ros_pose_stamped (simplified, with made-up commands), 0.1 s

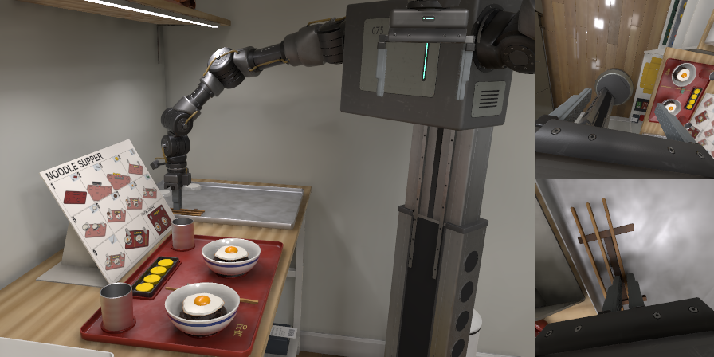R 393 -648 828, 0 0 -100, -70 -71 0, 11. L 360 236 1274, 0 0 -100, 66 -75 0, 110. Base. Camera 979 696 1324, -56 -79 -26, -82 57 2
right_pose: {position: {x: 0.3932, y: -0.6484, z: 0.8284}, orientation: {x: 0.925, y: -0.379, z: 0.000, w: 0.000}}
right_gripper: {position: 0.0111}
left_pose: {position: {x: 0.3595, y: 0.2362, z: 1.2735}, orientation: {x: 0.935, y: 0.354, z: -0.001, w: 0.001}}
left_gripper: {position: 0.1100}
base: {forward: 0.0000, left: 0.0000, turn_left: 0.000}

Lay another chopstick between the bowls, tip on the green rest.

right_pose: {position: {x: 0.3928, y: -0.6483, z: 0.8278}, orientation: {x: 0.925, y: -0.379, z: 0.000, w: 0.000}}
left_pose: {position: {x: 0.3591, y: 0.2364, z: 1.2736}, orientation: {x: 0.935, y: 0.354, z: -0.001, w: 0.001}}
base: {forward: 0.0000, left: -0.0001, turn_left: 0.000}
